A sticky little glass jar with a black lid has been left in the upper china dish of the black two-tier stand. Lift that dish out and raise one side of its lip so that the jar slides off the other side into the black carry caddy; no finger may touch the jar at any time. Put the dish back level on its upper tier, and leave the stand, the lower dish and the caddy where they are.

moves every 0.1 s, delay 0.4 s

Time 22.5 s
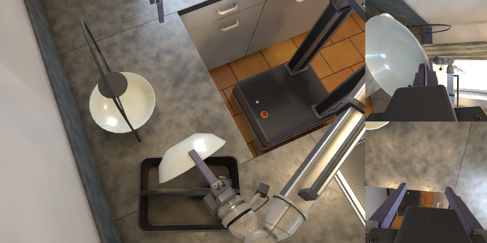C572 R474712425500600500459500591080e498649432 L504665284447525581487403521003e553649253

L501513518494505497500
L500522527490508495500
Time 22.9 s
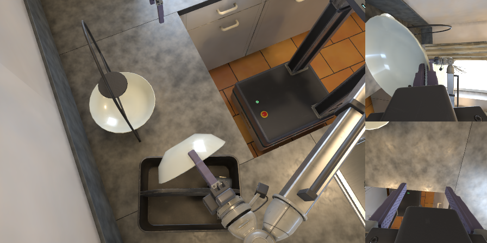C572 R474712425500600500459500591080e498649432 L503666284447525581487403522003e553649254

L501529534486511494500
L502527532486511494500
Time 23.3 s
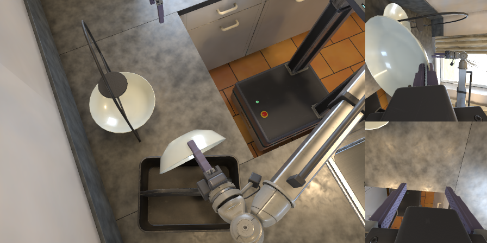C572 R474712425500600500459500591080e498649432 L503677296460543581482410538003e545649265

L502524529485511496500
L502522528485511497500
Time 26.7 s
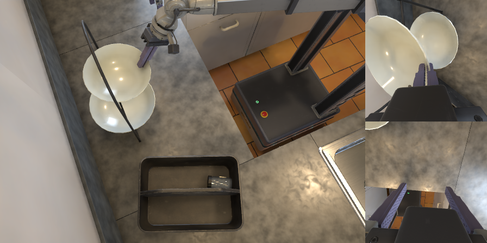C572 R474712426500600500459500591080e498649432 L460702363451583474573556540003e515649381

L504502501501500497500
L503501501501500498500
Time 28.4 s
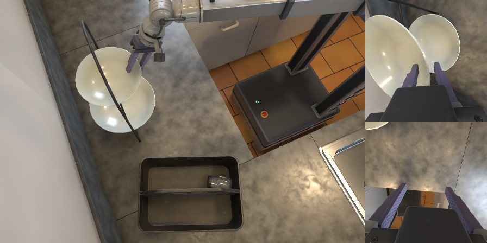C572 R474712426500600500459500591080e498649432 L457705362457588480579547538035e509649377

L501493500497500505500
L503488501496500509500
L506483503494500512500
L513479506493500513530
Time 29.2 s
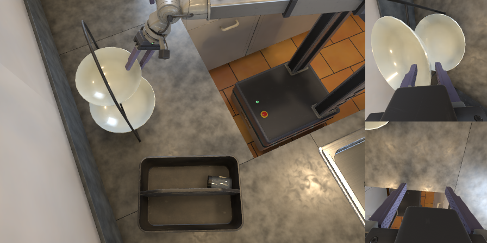C572 R474712426500600500459500591080e498649432 L458701362448582475574558536036e516649380

L539492519498500504500
L536495517
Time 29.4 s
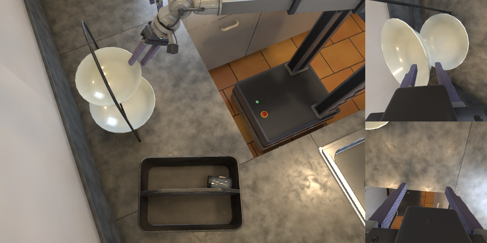C572 R474712426500600500459500591080e498649432 L462697364441575471568566532036e524649384

L528497512499500501500
L518498508
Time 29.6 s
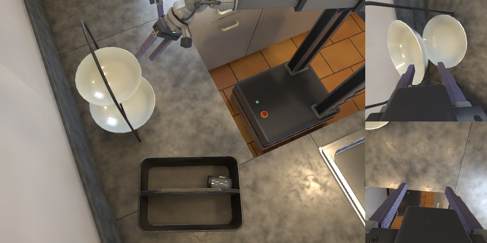C572 R474712426500600500459500591080e498649432 L471693368435569469562573530056e540649390

hold
hold
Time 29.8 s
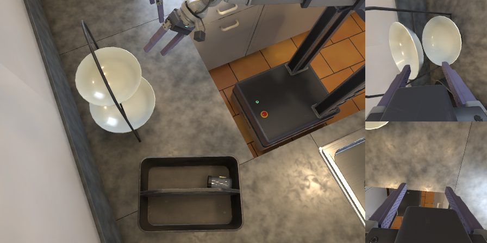C572 R474712426500600500459500591080e498649432 L477692372433567468561574529069e544649392

hold
hold
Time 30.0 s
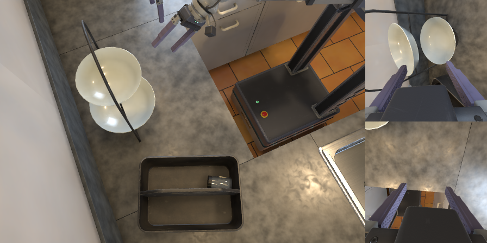C572 R474712426500600500459500591080e498649432 L483691374433566468560575529080e551649395

hold
hold
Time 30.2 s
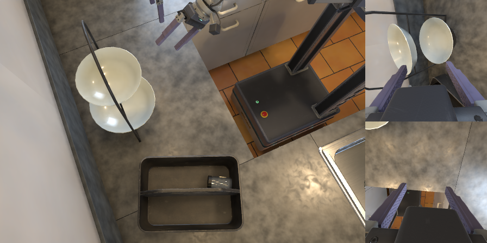C572 R474712426500600500459500591080e498649432 L485691375433566468560575529080e553649396

hold
hold
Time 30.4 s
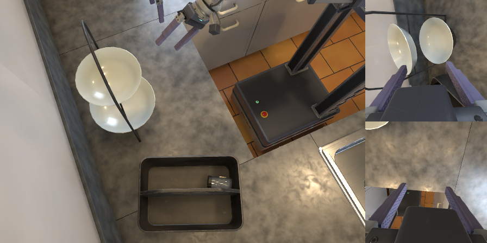C572 R474712426500600500459500591080e498649432 L485691375433566468560575529080e552649396

L501499500
hold
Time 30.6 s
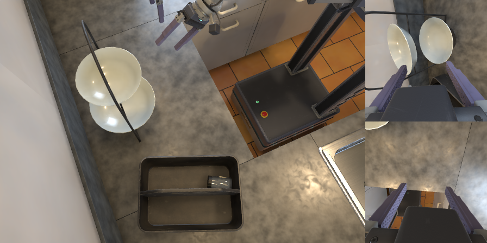C572 R474712426500600500459500591080e498649432 L485691375433566468560575529080e552649396

hold
hold
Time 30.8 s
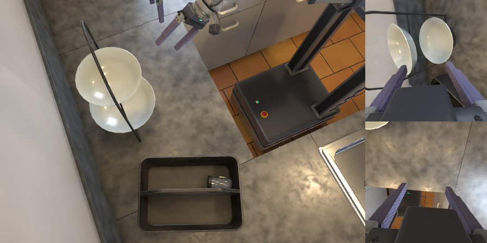C572 R474712426500600500459500591080e498649432 L485691375433566468560575529080e552649396

hold
hold
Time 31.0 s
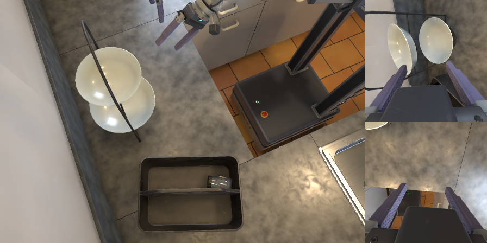C572 R474712426500600500459500591080e498649432 L485691375433567468560575529080e552649396

done
